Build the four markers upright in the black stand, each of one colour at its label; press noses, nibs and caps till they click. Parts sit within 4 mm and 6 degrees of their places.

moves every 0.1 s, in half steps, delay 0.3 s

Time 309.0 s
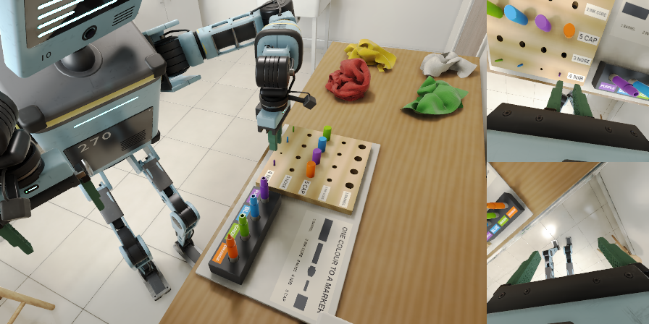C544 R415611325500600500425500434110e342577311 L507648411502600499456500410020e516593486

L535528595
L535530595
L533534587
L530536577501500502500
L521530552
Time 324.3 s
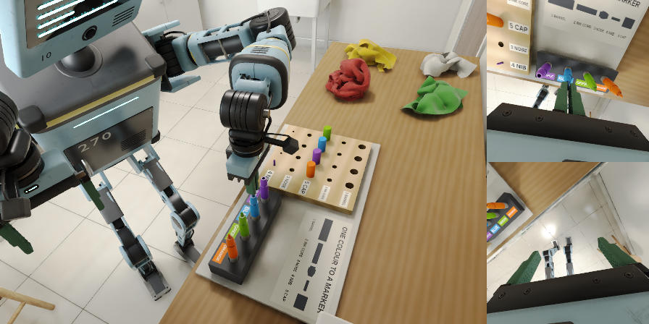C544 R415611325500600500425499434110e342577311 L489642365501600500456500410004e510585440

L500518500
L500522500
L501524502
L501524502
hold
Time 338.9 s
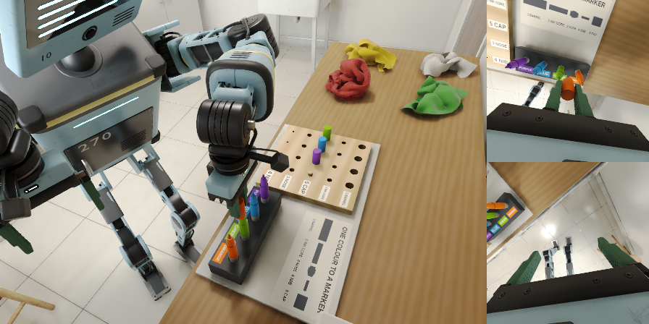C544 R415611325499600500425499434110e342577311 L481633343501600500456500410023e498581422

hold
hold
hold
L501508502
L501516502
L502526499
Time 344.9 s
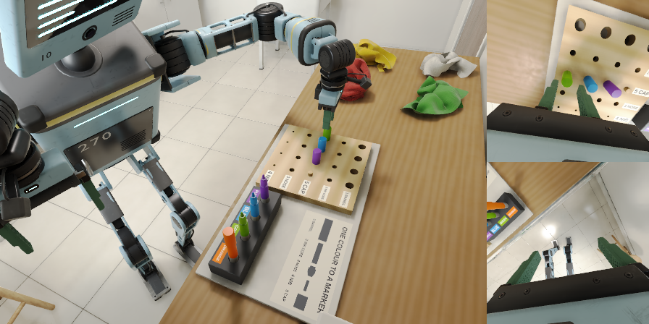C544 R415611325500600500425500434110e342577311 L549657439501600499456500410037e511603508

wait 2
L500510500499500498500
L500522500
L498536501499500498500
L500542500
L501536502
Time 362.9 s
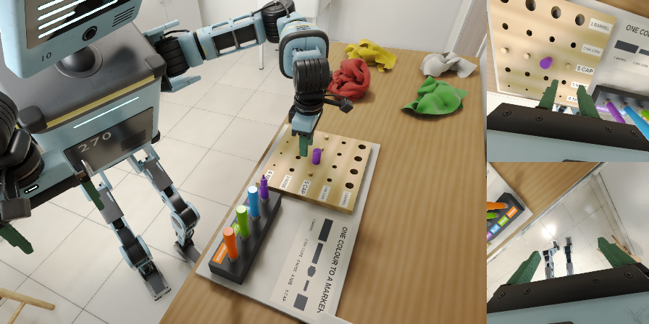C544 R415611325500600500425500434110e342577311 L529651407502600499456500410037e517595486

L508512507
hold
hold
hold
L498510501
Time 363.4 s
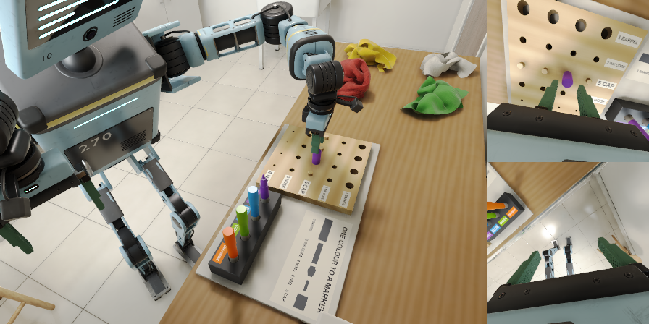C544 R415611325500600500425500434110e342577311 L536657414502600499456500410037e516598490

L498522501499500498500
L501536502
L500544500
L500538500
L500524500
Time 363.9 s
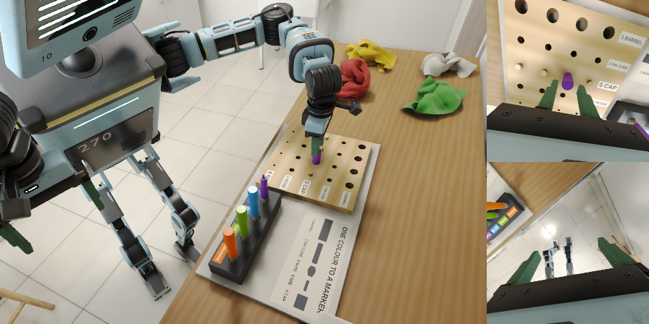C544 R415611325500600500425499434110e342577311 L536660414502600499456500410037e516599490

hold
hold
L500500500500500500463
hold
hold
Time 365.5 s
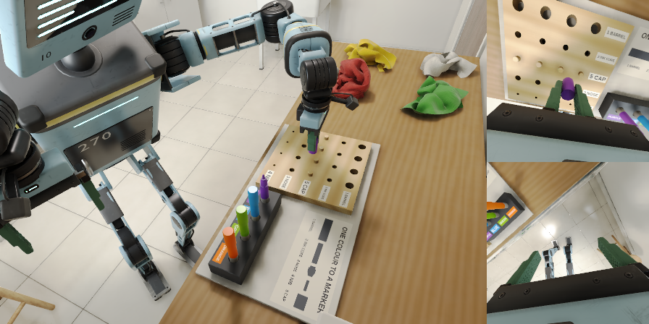C544 R415611325499600500425499434110e342577311 L531651409502600499456500410023e516596488

L433454434501500502500e495464437
L430460433
L429466431
L433478434
L438488440e486480435
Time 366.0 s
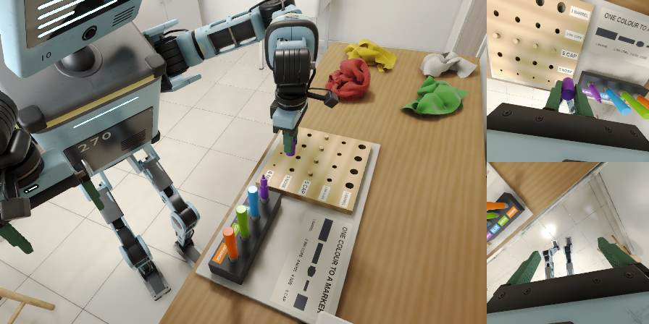C544 R415611325500600500425499434110e342577311 L512636392502600500456501410023e516586472

L457504457e490490456
L477514478e495498478
L494512492
L499504498
hold
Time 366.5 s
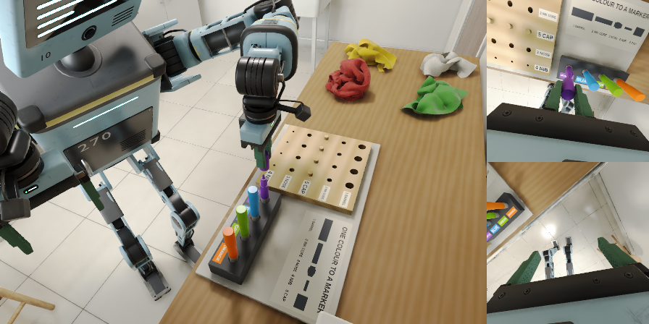C544 R414611325499600500425499434110e342576311 L497633378501600500456501410023e513581455

hold
L501508502
L499516503499500498500
L499528503
L501534502
L502538499
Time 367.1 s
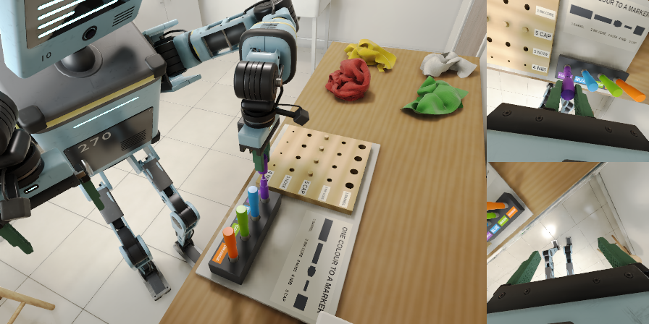C544 R415611325500600500425500434110e342577311 L496635378501600500456500410023e513581454

L500536500
L500532500
L500526500
L500522500
L500520500
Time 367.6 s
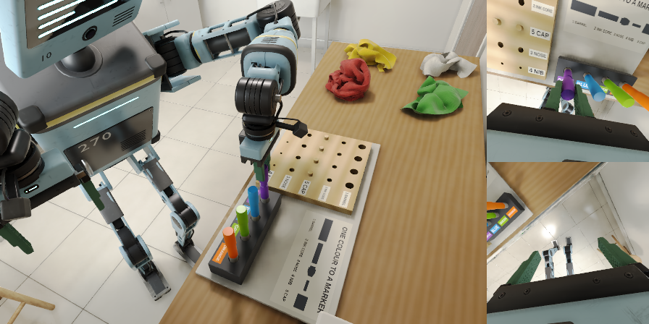C544 R415611325499600500425499434110e342577311 L496644378502600499456500410023e514586454

L501524502
L501526502
hold
L501528502
hold
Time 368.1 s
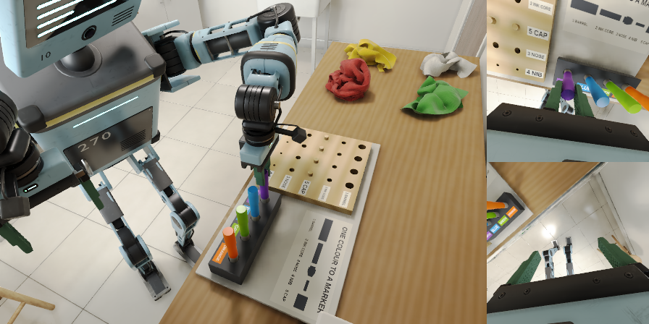C544 R414611325500600500425500434110e342577311 L496647378502600499456500410023e515587454

hold
L500518500
L500508500
L500504500e498492501
L501500502500500500510e498492501
hold
L500500500
hold
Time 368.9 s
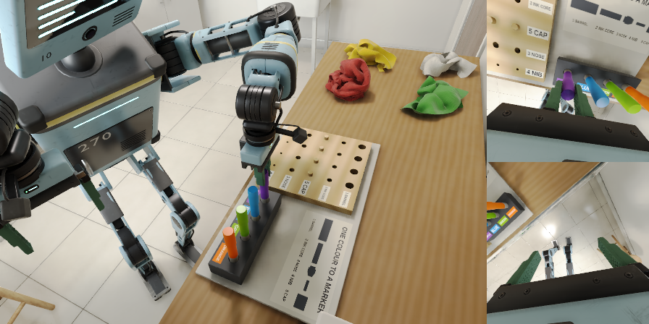C544 R415611325500600500425499434110e342577311 L496647378502600499456500410023e515587454

L500496500
L500486500
L500470500
L497446499
L494428501
L483424507
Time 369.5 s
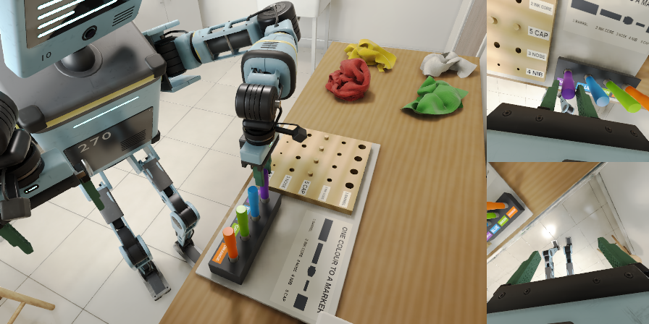C544 R415611325499600500425499434110e342577311 L496645378502600499456500410033e514585454

L471432513501502502540e489464508
L469452514501502502540
L474472511500500500540
L485488506500500500540
L496498502500500500540
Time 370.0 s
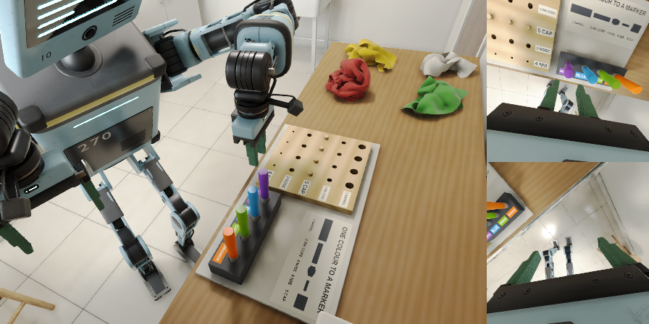C544 R415611325499600500425499434110e342577311 L493629380502600499456500410035e512579456

L500500500500500500531
hold
hold
hold
hold
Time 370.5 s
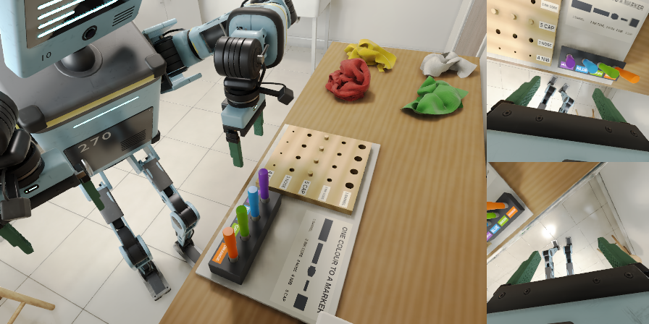C544 R415611325499600500425499434110e342577311 L489625381502600499456500410107e511576456

hold
hold
hold
hold
hold
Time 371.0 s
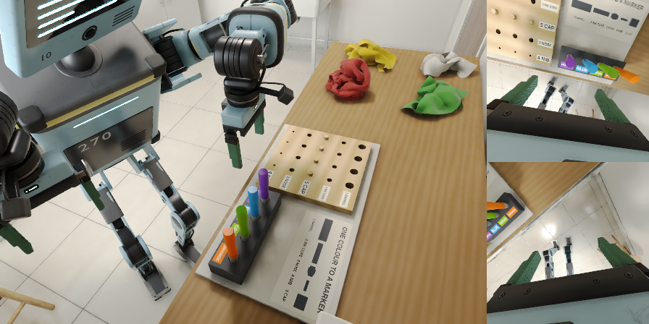C544 R415611325499600500425499434110e342577311 L489625381502600499456500410110e511576456

hold
hold
hold
hold
hold
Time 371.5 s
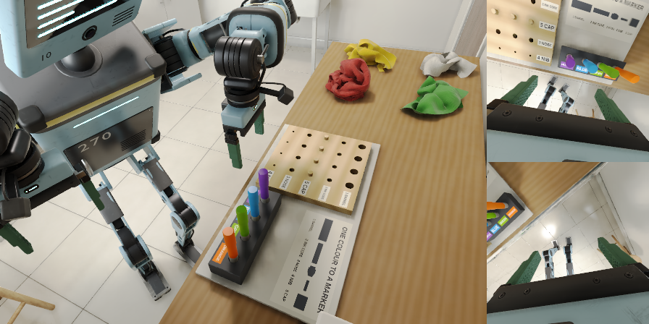C544 R415611325499600500425499434110e342577311 L489625381502600499456500410110e511576456

done
